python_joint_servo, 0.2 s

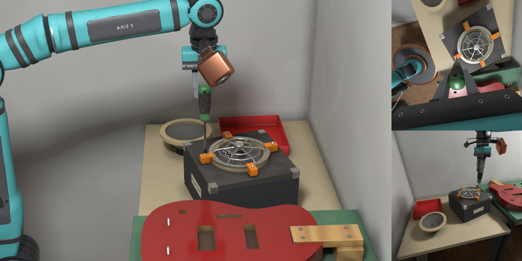R joints 25 -4 89 0 95 100, 555 -232 1109, 0 0 -100, 82 -57 0, 31. Base. Camera -357 -1456 1814, 52 72 -47, 81 -59 -2
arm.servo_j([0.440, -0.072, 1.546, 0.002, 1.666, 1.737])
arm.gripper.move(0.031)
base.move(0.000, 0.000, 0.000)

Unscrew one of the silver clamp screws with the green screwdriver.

arm.servo_j([0.439, -0.076, 1.572, 0.002, 1.644, 1.695])
arm.gripper.move(0.000)
